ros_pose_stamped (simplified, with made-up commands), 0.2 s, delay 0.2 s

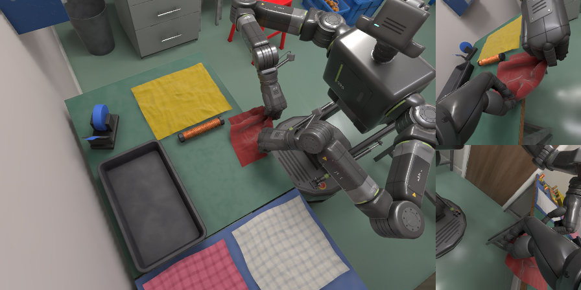R 395 -81 808, 1 0 -100, -1 100 0, 0, tips 16 46 122, 24 49 125, 6 54 127, -10 43 56, -22 42 51. L 502 36 829, 0 0 -100, -55 84 0, 0, tips 18 -36 125, 21 -50 126, 7 -45 124, -10 -43 56, -22 -42 51. Base. Camera 892 291 1644, -27 -37 -89, -87 48 7
right_pose: {position: {x: 0.3948, y: -0.0812, z: 0.8077}, orientation: {x: -0.004, y: 1.000, z: 0.000, w: 0.005}}
right_gripper: {position: 0.0000}
right_thumb: {thumb_x: 0.0161, thumb_y: 0.0457, thumb_z: 0.1222}
right_index: {index_x: 0.0242, index_y: 0.0486, index_z: 0.1251}
right_middle: {middle_x: 0.0057, middle_y: 0.0535, middle_z: 0.1267}
right_ring: {ring_x: -0.0102, ring_y: 0.0429, ring_z: 0.0560}
right_little: {little_x: -0.0218, little_y: 0.0416, little_z: 0.0509}
left_pose: {position: {x: 0.5021, y: 0.0355, z: 0.8291}, orientation: {x: -0.286, y: 0.958, z: 0.001, w: 0.000}}
left_gripper: {position: 0.0000}
left_thumb: {thumb_x: 0.0182, thumb_y: -0.0362, thumb_z: 0.1246}
left_index: {index_x: 0.0210, index_y: -0.0503, index_z: 0.1256}
left_middle: {middle_x: 0.0070, middle_y: -0.0449, middle_z: 0.1240}
left_ring: {ring_x: -0.0098, ring_y: -0.0428, ring_z: 0.0562}
left_little: {little_x: -0.0216, little_y: -0.0415, little_z: 0.0513}
base: {forward: 0.0000, left: 0.0000, turn_left: 0.000}

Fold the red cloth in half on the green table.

right_pose: {position: {x: 0.3822, y: -0.0802, z: 0.8076}, orientation: {x: -0.005, y: 1.000, z: 0.000, w: -0.001}}
right_thumb: {thumb_x: 0.0189, thumb_y: 0.0690, thumb_z: 0.1099}
right_index: {index_x: 0.0186, index_y: 0.0332, index_z: 0.1176}
right_middle: {middle_x: 0.0052, middle_y: 0.0368, middle_z: 0.1167}
right_ring: {ring_x: -0.0103, ring_y: 0.0433, ring_z: 0.0563}
right_little: {little_x: -0.0214, little_y: 0.0417, little_z: 0.0509}
left_pose: {position: {x: 0.4973, y: 0.0353, z: 0.8296}, orientation: {x: -0.286, y: 0.958, z: 0.001, w: 0.000}}
left_thumb: {thumb_x: 0.0179, thumb_y: -0.0584, thumb_z: 0.1160}
left_index: {index_x: 0.0198, index_y: -0.0372, index_z: 0.1204}
left_middle: {middle_x: 0.0046, middle_y: -0.0378, middle_z: 0.1201}
left_ring: {ring_x: -0.0098, ring_y: -0.0430, ring_z: 0.0559}
left_little: {little_x: -0.0212, little_y: -0.0415, little_z: 0.0514}
base: {forward: -0.0002, left: 0.0000, turn_left: 0.000}
